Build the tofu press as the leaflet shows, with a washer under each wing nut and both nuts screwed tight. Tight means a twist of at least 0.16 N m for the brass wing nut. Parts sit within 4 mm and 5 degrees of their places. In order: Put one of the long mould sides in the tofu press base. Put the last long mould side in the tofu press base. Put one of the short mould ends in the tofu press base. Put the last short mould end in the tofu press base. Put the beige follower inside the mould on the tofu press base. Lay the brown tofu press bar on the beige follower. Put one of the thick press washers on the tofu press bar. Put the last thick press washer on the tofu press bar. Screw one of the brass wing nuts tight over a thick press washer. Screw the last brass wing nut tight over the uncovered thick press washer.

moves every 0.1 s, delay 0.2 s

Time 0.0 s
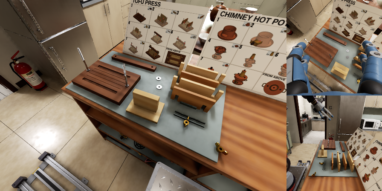C551 R494511334491570571599503510126t518426647i518574647m482574647r482426647e561469218

hold
R503502501500499500500t500504500i500496500m500496500r500504500
R509506503499497500500t500507500i500493500m500493500r500507500
R519515507499493499500t500510500i500491500m500491500r500509500
R529524510498489498500t500510500i500490500m500490500r500510500
R537531513497487498500t500508500i500490500m500490500r500510500
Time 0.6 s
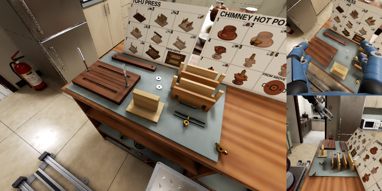C551 R496513335489571570599503513119t518432647i518568647m482568647r482432647e561469217

R540533514497486498500t500506500i500490500m500490500r500510500
R541534515498485498500t500505500i500489500m500489500r500511500
R541534514498485498500t500506500i500489500m500489500r500511500
R541534514498485497500t500507500i500489500m500489500r500511500
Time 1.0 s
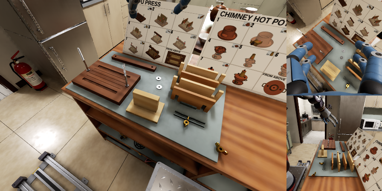C551 R511525341478573564595501531096t518443647i518555647m482555647r482445647e559470213

R540534514497485497500t500508500i500489500m500489500r500511500
R540534515497485497500t500508500i500489500m500489500r500511500
R540535515497485497500t500508500i500489500m500489500r500511500
R540535515498485497500t500508500i500489500m500489500r500511500
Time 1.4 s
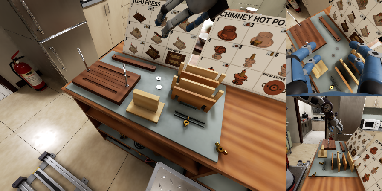C551 R527539347468576556586499551073t518452647i518541647m482541647r482459647e554469218

R540534515498485498500t500508500i500489500m500489500r500511500
R540533515497485498500t500509500i500488500m500488500r500512500
R540534515497485497500t500510499i500494499m500494499r500506499
R540535515498485497500t500511499i500494499m500494499r500506499
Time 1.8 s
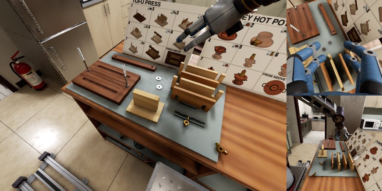C551 R546555354458580544572499570046t518464647i518526647m482526647r482474647e556470240

R540535515498485498500t500511500i500496500m500496500r500504500
R539534515497485498500t500505500i500499500m500499500r500501500
R538532515497486497500t500505498i500489497m500489497r500511497
R529528511498490498500t500501500i500499500m500499500r500501500
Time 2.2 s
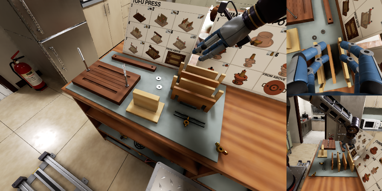C551 R562570360452582531555500584028t518476647i518521647m482521647r482479647e565475260

R516522506499495499500t500501500
R505513502500498499500t500508498i500490497m500490497r500509497
R501506501t500500501i500502501m500502501r500499501
R500502500t500499501i500502501m500502501r500498501
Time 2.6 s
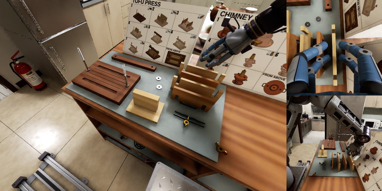C551 R570578363451584525546501589024t518478646i518518646m482518646r482482646e571480270

Rt500498502i500506502m500506502r500494502
hold
Rt500501500i500502500m500502500
hold
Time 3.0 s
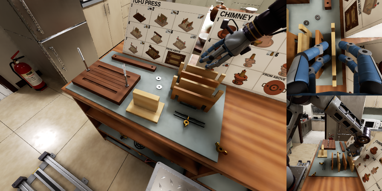C551 R570579363451584525546500589022t518480647i518518647m482518647r482481647e571480271

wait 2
R499507498
R499514497500499500500
R500522498
R501525499
R500524500
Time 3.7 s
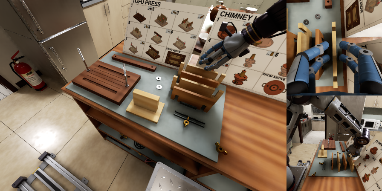C551 R570582362451584525546500589023t518480647i518520647m482520647r482481647e571480271

R500518500t500502500i500498500m500498500r500502500
R500511500t500505500i500495500m500495500r500505500
R500505500t500505500r500505500
R500501500t500505500i500495500m500495500r500505500
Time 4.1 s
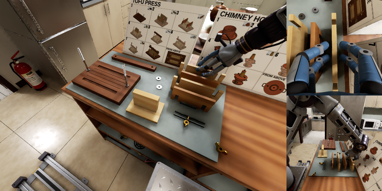C551 R570591362451584525545500589022t518481647i518519647m482519647r482481647e573483275

Rt500505500i500495500m500495500r500505500
Rt500505500i500495500m500495500r500505500
Rt500501500i500499500m500499500r500503500
R500499500t500507497i500489495m500489495r500511495
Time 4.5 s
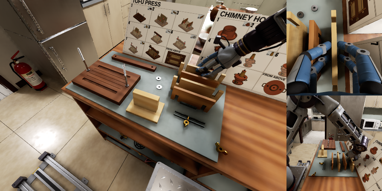C551 R570593362451584525545500589010t518487647i518514647m482514647r482487647e573483276

R500493500t500515493i500478489m500478489r500521489
R500483500t500520489i500471483m500471483r500529483
R500468500i500472484m500472484r500528484
R497457501i500472485m500472485r500527485
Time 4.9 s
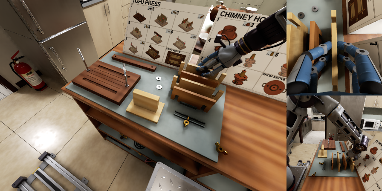C551 R570589362451584525545500589006t518490646i518512646m482512646r482490646e573482274

R485453502
R471461503
R456476504
R447490506
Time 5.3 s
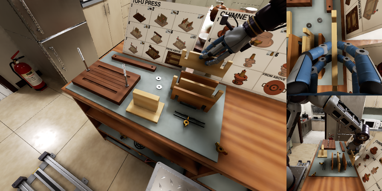C551 R566574362451584525545500589006t518490646i518512646m482511646r482490646e570479268

R442497506
R442499506
R442499506
R442499506
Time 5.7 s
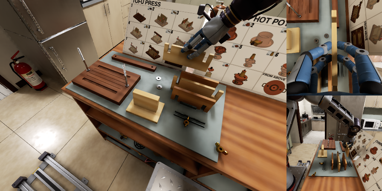C551 R541570365452584524545500589006t518490646i518512646m482511646r482490646e560476265

R442498506
R442498506
R442498506
R442499506
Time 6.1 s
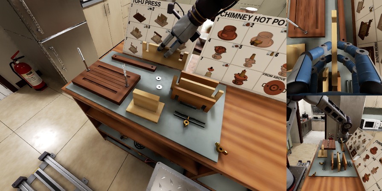C551 R517569367452584524545500589006t518490646i518512646m482511646r482490646e552476266

R442499506
R442499506
R443498506
R443499506
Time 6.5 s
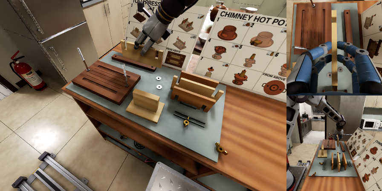C551 R493569369452584524545500589006t518490646i518512646m482511646r482490646e544478269

R442500506
R444505505
R459521504
R476536502
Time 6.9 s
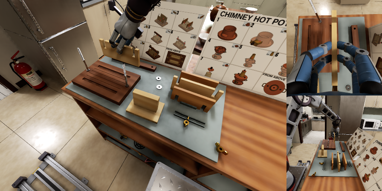C551 R469570371452584524545500589006t518490646i518512646m482511646r482490646e534482274

R491537501
R497525500
R500513500
hold
